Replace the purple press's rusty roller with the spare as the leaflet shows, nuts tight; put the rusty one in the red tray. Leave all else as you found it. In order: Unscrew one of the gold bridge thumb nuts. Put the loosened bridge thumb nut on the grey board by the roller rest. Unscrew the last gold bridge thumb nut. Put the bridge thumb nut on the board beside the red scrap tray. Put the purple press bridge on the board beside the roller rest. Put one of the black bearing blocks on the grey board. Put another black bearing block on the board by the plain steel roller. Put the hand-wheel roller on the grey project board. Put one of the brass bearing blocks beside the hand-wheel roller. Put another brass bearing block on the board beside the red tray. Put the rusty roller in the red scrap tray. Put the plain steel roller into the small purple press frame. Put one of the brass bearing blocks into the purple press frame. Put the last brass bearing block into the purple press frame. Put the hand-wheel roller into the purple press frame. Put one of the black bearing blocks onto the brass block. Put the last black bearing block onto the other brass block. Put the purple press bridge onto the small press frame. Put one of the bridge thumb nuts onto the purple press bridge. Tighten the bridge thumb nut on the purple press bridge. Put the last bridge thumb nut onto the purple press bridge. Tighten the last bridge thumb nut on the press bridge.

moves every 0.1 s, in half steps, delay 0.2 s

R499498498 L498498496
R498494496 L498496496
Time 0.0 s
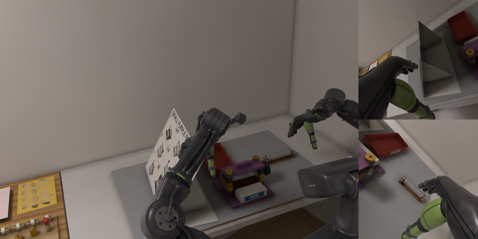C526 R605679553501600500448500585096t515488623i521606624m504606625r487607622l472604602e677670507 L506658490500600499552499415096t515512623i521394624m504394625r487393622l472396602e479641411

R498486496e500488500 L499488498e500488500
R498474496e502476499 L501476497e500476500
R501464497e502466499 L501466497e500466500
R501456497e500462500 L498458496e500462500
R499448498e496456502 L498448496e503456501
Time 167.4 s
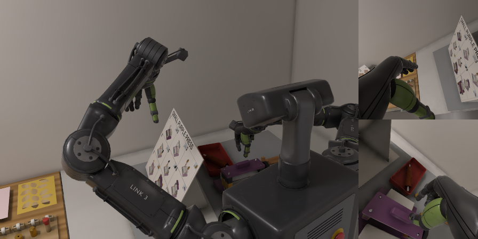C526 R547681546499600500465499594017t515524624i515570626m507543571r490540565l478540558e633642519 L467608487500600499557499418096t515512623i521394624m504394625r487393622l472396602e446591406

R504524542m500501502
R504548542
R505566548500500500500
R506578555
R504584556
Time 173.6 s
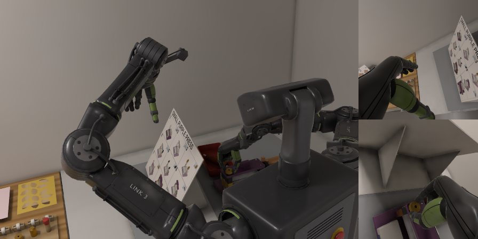C526 R532690529500600500411500546010t515529624i516563626m507545563r490543556l478542551e630645520 L467608487500600499557499418096t515512623i521394624m504394625r487393622l472396602e446591406

R499500498500592500500
R499500498500592500500t502512497
R499500498502592499500
R499498498501586497500t503511497e406496520
R499496498499554498500
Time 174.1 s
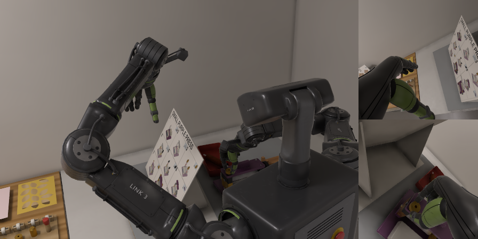C526 R532690528499600499456500590010t514529624i516563626m507545563r490543556l478542551e618647525 L467608487500600499557499418096t515512623i521394624m504394625r487393622l472396602e446591406

R499494498e478484504
Re494486501
R499494498
hold
hold
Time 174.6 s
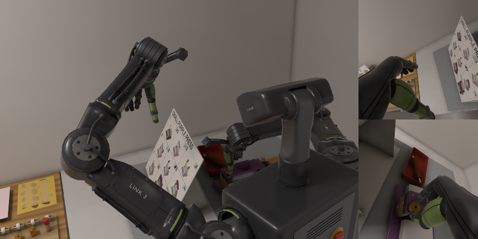C526 R532689529500600500496500600010t515528624i516563626m507545563r490543556l478542551e606645527 L467608487500600499557499418096t515512623i521394624m504394625r487393622l472396602e445591406

R499498498t503509498i501492498e496492500
R499500498t501503499i500497499e496488500
Rt500499500i500501500
Rt500497500i500503500
R501498497500490500500t500495500i500505500e508488498
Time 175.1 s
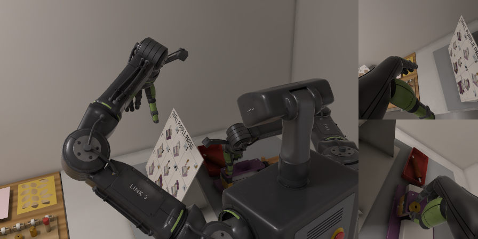C526 R532689529500600500495500600011t514528624i515563626m507545563r490543556l478542551e606643527 L467608487500600499557499418096t515512623i521394624m504394625r487393622l472396602e446591406

R501496497500478500500t501490500i500512500m500499505r500498504l501498502e521484497
R503496496500472500500t501493500i500509500m500499506l500499503
R503496496500472500500t501497500m500500506r500498507l501498506
R502494499500472500500m500500506r500500504l500499504
R499494498500474500500m500500505r500500502
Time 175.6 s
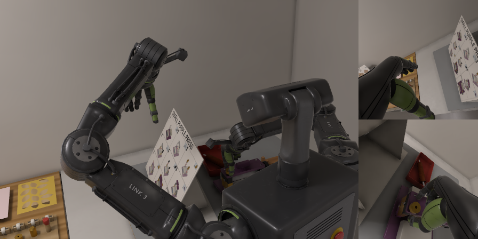C526 R532689528500600500479500598025t515519624i515574626m507544568r490541559l478540553e610641527 L467608487500600499557499418096t515512623i521394624m504394625r487393622l472396602e445591406

R501496497501484502500m500499504r500500502l500500502
hold
R501498497500500500500r500500502
Rr500500502l501500501
R498498501
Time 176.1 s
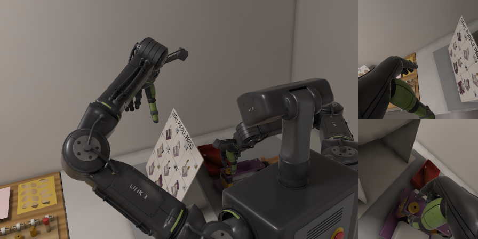C526 R532689529500600500465500594024t515519624i515575626m507543574r490541564l478539558e615641526 L467608487500600499557499418096t515512623i521394624m504394625r487393622l472396602e446591406

R495500513r500499501l500500501
R489504525r500499501
R484504518
R479500507t500504500
R477500508t501508500
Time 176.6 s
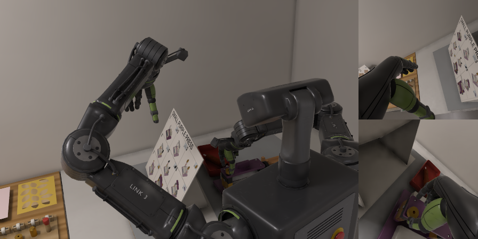C526 R531689532500600500465500594030t515514624i515575626m507543574r490540566l478539559e615641526 L467608487500600499557499418096t515512623i521394624m504394625r487393622l472396602e446591406

R481500516t502510500
R490498520t501513500
R502498523t499513499
R512498521t497511499
R521498517
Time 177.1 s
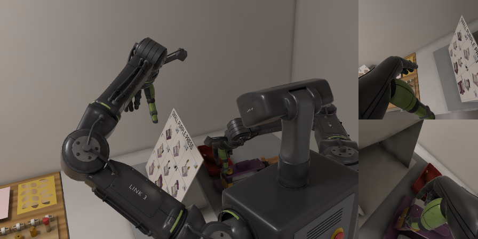C526 R526689535500600500465500594026t518518625i515575626m507543574r490540566l478539559e610641527 L466608487500600499557499418096t515512623i521394624m504394625r487393622l472396602e446591406

R526498508t497501499
R526498499t499495500
R523498492t500493501
R517498483t500492501
R510498478t500491501
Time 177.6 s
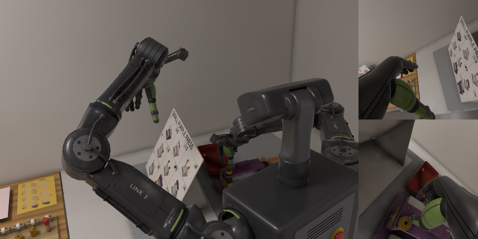C526 R532689538500600500465500594018t515526624i515575626m507543574r490540566l478539559e616641525 L467608487500600499557499418096t515512623i521394624m504394625r487393622l472396602e446591406

R501498473t500490501
R489498472t502489501
R479498474t504489501
R474498481t507492501
R470498492t509498501
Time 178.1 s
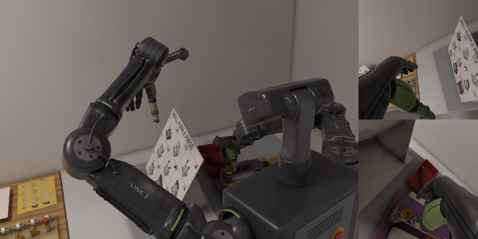C526 R533689534500600500465500594026t509518624i515575626m507543574r490540566l478539559e617641525 L468608487500600499557499418096t515512623i521394624m504394625r487393622l472396602e446591406

R472498502t509503500
R479498512t507507500
R489498518t504509500
R500498520t500508500
R512496516t498507500
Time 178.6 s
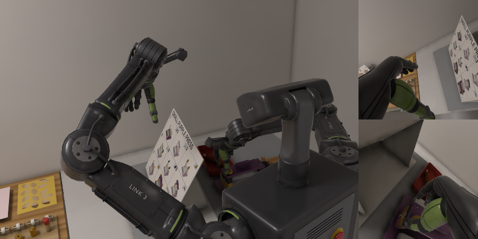C526 R526690534500600500465500594031t520513625i515575626m507543574r490540566l478539559e611642527 L467608487500600499557499418096t515512623i521394624m504394625r487393622l472396602e446591406

R520496515t496505499
R525498511t493504499
R528500503t491501500
R527500492t491498500
R521500484t492495501
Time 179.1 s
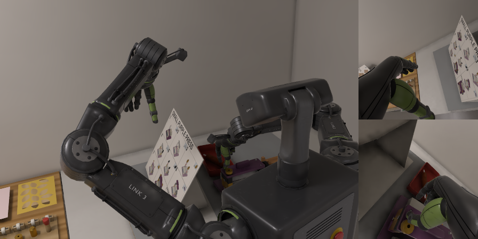C526 R529689539500600500465500594019t520525624i515575626m507543574r490540566l478539559e614642526 L467608487500600499557499418096t515512623i521394624m504394625r487393622l472396602e446591406

R511500477t494492501
R501498473t497491501
R491498476t500493500
R481498478t503492501
R474498483t506493501
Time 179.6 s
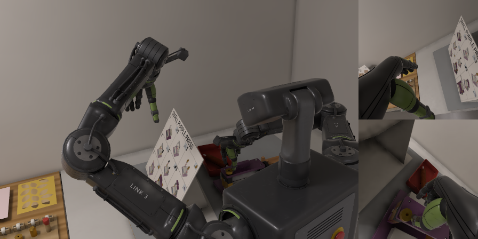C526 R533690535500600500465500594021t509522624i515575626m507543574r490540566l478539559e618642525 L467608487500600499557499418096t515512623i521394624m504394625r487393622l472396602e446591406

R472498491t510497501
R472496502t512502501
R476496511t512507500
R487496519t508511500
R499498522t504512499
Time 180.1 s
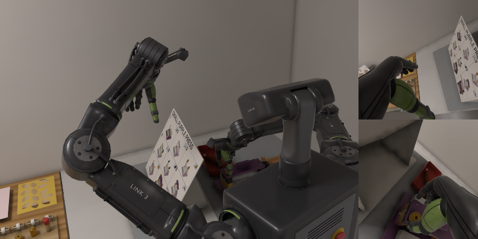C526 R527690533500600500465500594035t514508625i515575626m507543574r490540566l478539559e612642526 L467608487500600499557499418096t515512623i521394624m504394625r487393622l472396602e446591406

R512498521t500509500
R520496515t497507500
R524496509t494505500
R527498501t492501500
R525498493t492498500
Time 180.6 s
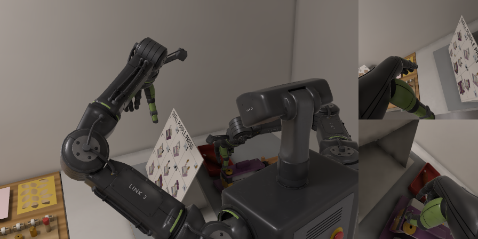C526 R528690538500600500465500594020t523524624i515575626m507543574r490540566l478539559e613642526 L467608487500600499557499418096t515512623i521394624m504394625r487393622l472396602e446591406

R519500484t494495500
R512500479t494491501
R503500472t496489501
R490498474t499488501
R480498476t502489501
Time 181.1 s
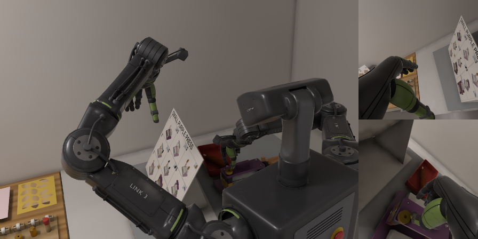C526 R533690536500600500465500594017t512527623i515575626m507543574r490540566l478539559e618642525 L467608487500600499557499418096t515512623i521394624m504394625r487393622l472396602e446591406

R474498483t504491501e470496507
R472500491t508495501e468494506
R472498502t510501501
R476498511t510506501
R487496519t508510500
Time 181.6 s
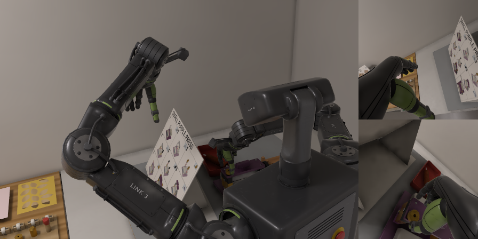C526 R529690532501600500465500594035t510509624i515575626m507543574r490540566l478539559e613641526 L467608487500600499557499418096t515512623i521394624m504394625r487393622l472396602e445591406

R499498522t504512500
R510498522t500512499
R519498518t497511499
R525498511t494508499
R528498503t492504500
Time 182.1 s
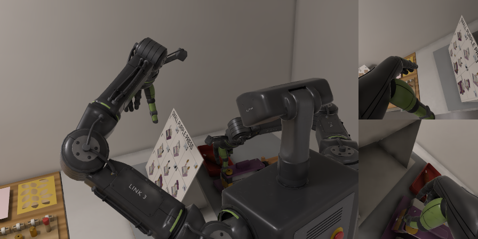C526 R527690537500600500465500594025t523519624i515575626m507543574r490540566l478539559e612641526 L467608487500600499557499418096t515512623i521394624m504394625r487393622l472396602e445591406

R525498493t492499500
R519498484t494497500
R510500478t495493501
R501498473t497491501
R491498476t500492501
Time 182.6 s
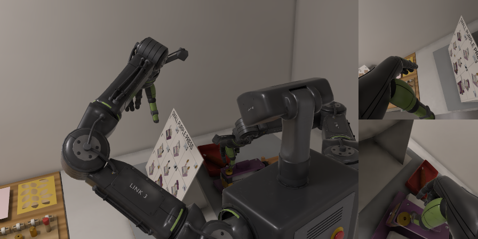C526 R533690537500600500465500594017t513527623i515575626m507543574r490540566l478539559e618641525 L467608487500600499557499418096t515512623i521394624m504394625r487393622l472396602e445591406

R485496476t503491501
R490484469t507491502
R500474462t510494502
R503480474t507498501
R502492490t502503500
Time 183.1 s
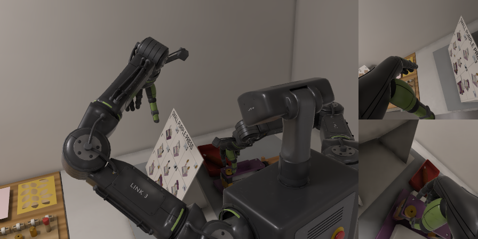C526 R532688530500600500465500594027t512516625i515575626m507543574r490540566l478539559e616641526 L467608487500600499557499418096t515512623i521394624m504394625r487393622l472396602e445591406

Rt500504499
Rt499504499
hold
hold
R501510497
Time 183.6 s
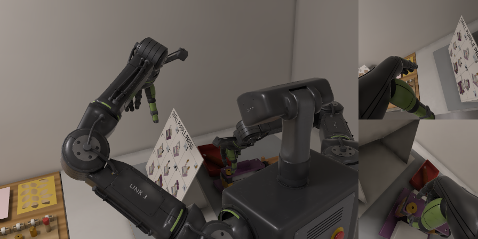C526 R532687528500600500465500594025t516519624i515575626m507543574r490540566l478539559e615640526 L467608487500600499557499418096t515512623i521394624m504394625r487393622l472396602e445591406

R500522500
R493518514
R488504526
R482498519
R477496508
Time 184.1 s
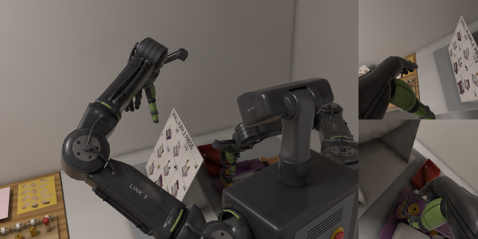C526 R531690531500600500465500594025t515518624i515575626m507543574r490540566l478539559e615642526 L467608487500600499557499418096t515512623i521394624m504394625r487393622l472396602e445591406

R476498509t501508500
R481498516t502510500
R490498520t501512500
R502498523t499513499
R512496521t497511499
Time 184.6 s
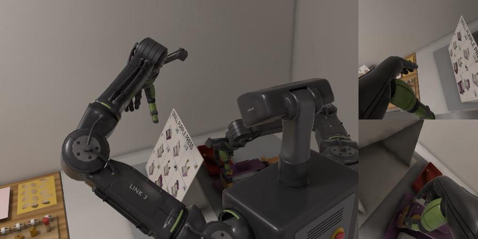C526 R526690534500600499465501594030t517514625i515575626m507543574r490540566l478539559e611642527 L467608487500600499557499418096t515512623i521394624m504394625r487393622l472396602e445591406

R521496517t496507499
R526498508t496501500
R526498499t499495500
R523498492t500493501
R517498485
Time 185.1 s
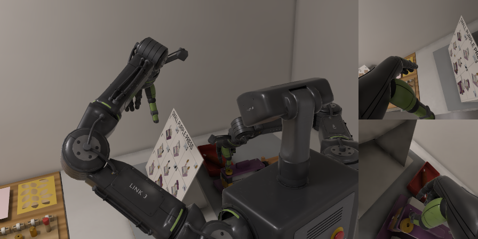C526 R530690538500600500465500594018t515526624i515575626m507543574r490540566l478539559e615642526 L467608487500600499557499418096t515512623i521394624m504394625r487393622l472396602e445591406

R510498478t500491501
R501498473t500490501
R489498472t502489501
R479498474t504490501
R472498482t507492501
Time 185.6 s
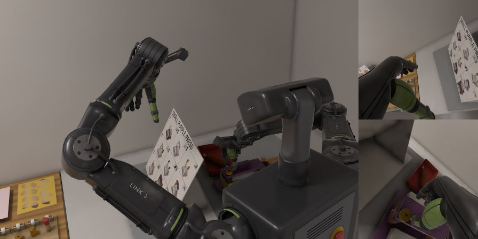C526 R534690535500600500465500594021t511523624i515575626m507543574r490540566l478539559e618642525 L467608487500600499557499418096t515512623i521394624m504394625r487393622l472396602e445591406

R470498492t509498500
R472498502t509503500
R479498512t507507500
R490498520t503509500
R500496520t500508500
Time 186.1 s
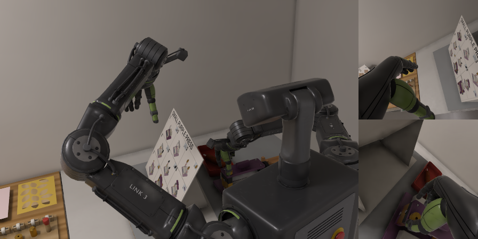C526 R527690533500600500465500594033t518511625i515575626m507543574r490540566l478539559e612642526 L467608487500600499557499418096t515512623i521394624m504394625r487393622l472396602e445591406

R512496516t498507499
R520498515t496505499
R525498511t493504499
R528500503t491501500
R527500492t491497501
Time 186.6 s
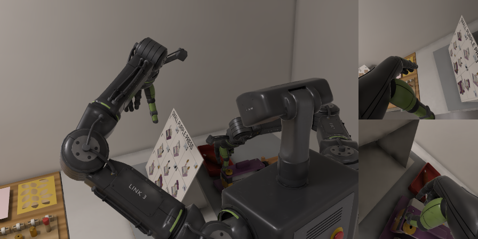C526 R528690538500600500465500594021t523523624i515575626m507543574r490540566l478539559e613642526 L467608487500600499557499418096t515512623i521394624m504394625r487393622l472396602e445591406

R521500484t493495501
R511500477t494492501
R501500473t497492501
R491498476t500493501
R483498477t502492501
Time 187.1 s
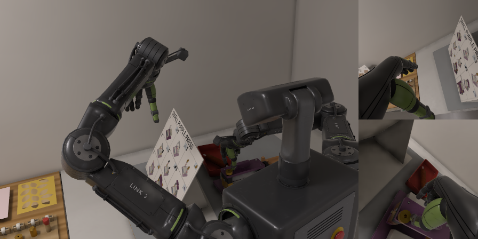C526 R533690536500600500465500594020t511524624i515575626m507543574r490540566l478539559e618642525 L467608487500600499557499418096t515512623i521394624m504394625r487393622l472396602e445591406

R474498483t506493501e470494507
R471498489t510495501
R471498498t513499501
R475496507t516505501
R481484507t518510501
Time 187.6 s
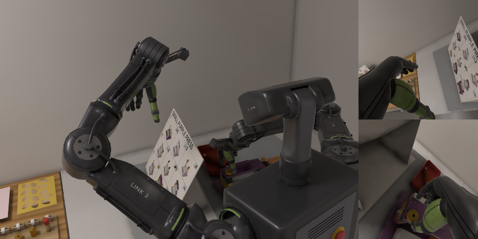C526 R530690533501600500465500594034t504510624i515575626m507543574r490540566l478539559e613641526 L468608487500600499557499418096t515512623i521394624m504394625r487393622l472396602e445591406

R489472501t519516501
R515476480t515519499
R539490460t500508499
R536496468t494501500
Rt492498501
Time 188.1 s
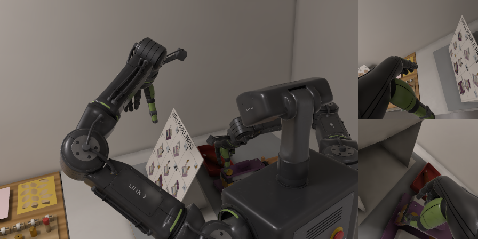C526 R529687531500600500465500594023t524521624i515575626m507543574r490540566l478539559e612640526 L466609487500600499557499418096t515512623i521394624m504394625r487393622l472396602e445591406

hold
Rt497498500
hold
hold
R501498497500492500500t500503500i500497500
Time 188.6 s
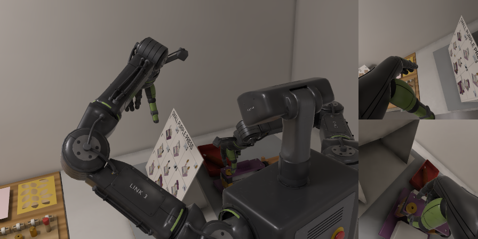C526 R532687529500600500465500594024t515520625i515575626m507543574r490540566l478539559e615640526 L467608487500600499557499418096t515512623i521394624m504394625r487393622l472396602e445591406

R503498496500484500500t501510498i501490498m500500499r500500498l501500499
R503500496500474500500t500503499i500496499m500501500r500501500l501500500
R501502497500468500500t500509498i500490498m500500498r500500498l501500499
R499502498500464500500t499500500i499500500m500500501r500500501l500500501
R499502498501464502500t500507499i500493499m500500499r500500499l500500499
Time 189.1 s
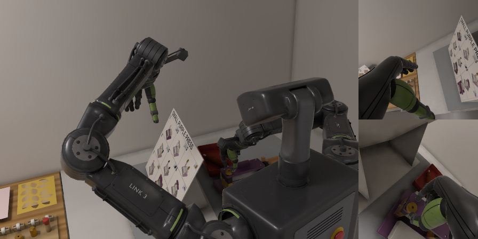C526 R533687528500600500452500587016t516525623i516568624m507544573r490540565l479539559e619640525 L467608487500600499557499418096t515512623i521394624m504394625r487393622l472396602e445591406

R501502497501466502500t500495501i500504501m500500502r500500501l500500501
R501502497500464500500t500496501i500504501
R499500498500464500500
R501500497501464502500t500498501
R501502497501464502500
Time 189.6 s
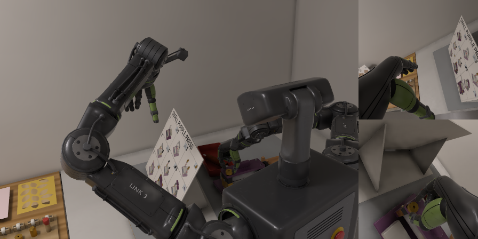C526 R532688528501600500425500566016t515525624i516568625m507543574r490540566l479539559e626641522 L467608487500600499557499418096t515512623i521394624m504394625r487393622l472396602e445591406

R501502497500466500500
R499502498500466500500
R499502498500466500500
R501500497500470500500
R501500497500476500500t500507500i500495500
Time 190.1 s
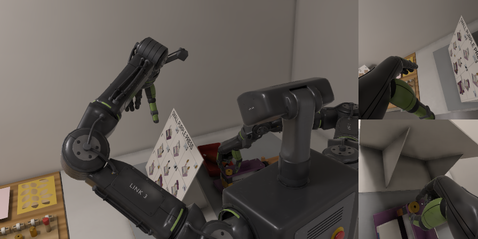C526 R532690528500600500407500538018t515524624i515569625m507543575r490540566l479539560e631641520 L467608487500600499557499418096t515512623i521394624m504394625r487393622l472396602e445591406

R499502498500486500500t500503500i500498500
R501504497t500509498i500493498m500500498r500500499l500500499
Rt500505500i500496500m499500500r499500500l500499500
Rt500499500i500501500
Rt501506499i501494499m500500499r500500499l500500499
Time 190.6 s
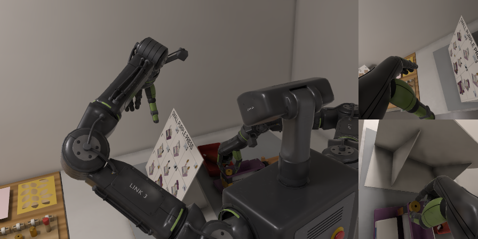C526 R532691528500600500403500524010t515529624i515565625m507543574r490540566l479539559e632642520 L467608487500600499557499418096t515512623i521394624m504394625r487393622l472396602e445591406

Rt502513496i502487496m500500497r500500497l501500497
Rt502519494i503482494
Ri502483494m500500497r500500497l501501497
R498498496500504500500t502518494i502482494m500500497r500500497
R498498496500520500500m500500497l500500498
R499498498500538500500m500500497r500500497l500500498e497492504
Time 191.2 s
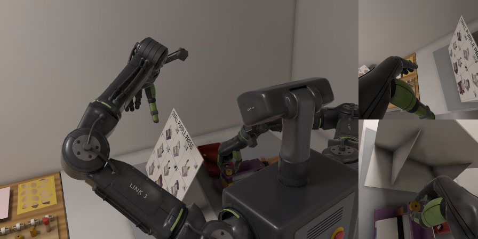C526 R532691528500600500403500524008t515531624i516564625m506543570r490540562l479540556e632642519 L467608487500600499557499418096t515512623i521394624m504394625r487393622l472396602e445591406

R499498498500548500500m500500497l500500498
R499498498502550499500
R502498499502550499500t507519494m500500497r500501498l500501498
R502498499500548500500
R502498499500548500500
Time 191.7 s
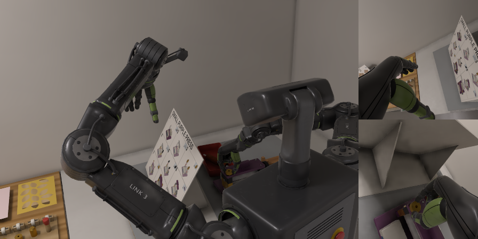C526 R532691528500600500419500558008t511530624i516564625m506543566r490540559l479540553e629641521 L467608487500600499557499418096t515512623i521394624m504394625r487393622l472396602e445591406

R502498499500548500500t509519494i502484495m500501498r500501499l500501499
R502498499500536500500
R501498497500486500500
R501498497t510519494r500501499
hold
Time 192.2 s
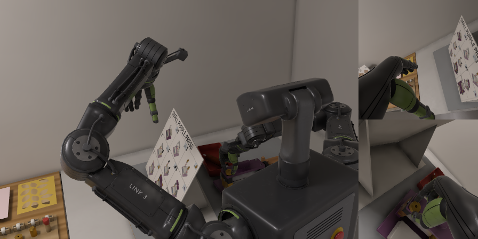C526 R532691528500600500443500582009t511530624i517563625m506544563r490541557l478542551e622642524 L467608487500600499557499418096t515512623i521394624m504394625r487393622l472396602e445591406

hold
hold
R499496498t505512497i500490497r500501500
R501494497t501502500i500498500r499500500
Rt500498500i500502500r500499500
